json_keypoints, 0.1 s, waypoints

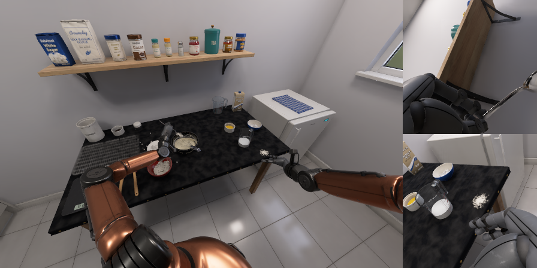R 562 -89 239, 25 87 -43, 80 -44 -41, 81, tips 13 -10 103, 18 89 104, 3 90 105, -11 90 102. L 602 522 214, 70 66 -29, -56 25 -79, 0, tips 13 -32 104, 20 -41 105, 4 -44 105, -8 -36 47. Camera 57 35 760, 68 31 -66, 41 -91 0
{"right": {"points": [531.6, -192.8, 290.9, 521.8, -66.8, 259.6, 602.1, -111.1, 218.1], "thumb": [12.5, -10.3, 103.3], "index": [17.8, 89.0, 104.3], "middle": [3.3, 89.6, 105.3], "ring": [-10.6, 89.9, 102.2]}, "left": {"points": [518.0, 443.2, 249.5, 595.9, 524.4, 206.6, 607.2, 519.5, 222.3], "thumb": [12.5, -32.1, 104.1], "index": [20.0, -41.2, 105.1], "middle": [4.0, -44.1, 105.0], "ring": [-8.4, -35.8, 47.2]}}

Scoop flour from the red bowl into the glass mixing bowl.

{"right": {"points": [531.4, -192.7, 290.7, 521.6, -66.8, 259.4, 601.8, -111.0, 217.9]}, "left": {"points": [530.4, 407.3, 243.7, 604.3, 498.9, 218.1, 617.5, 489.6, 231.4], "thumb": [16.0, -47.8, 97.9], "index": [17.3, -31.8, 100.3], "middle": [4.5, -36.3, 100.9], "ring": [-8.3, -34.9, 48.0]}}
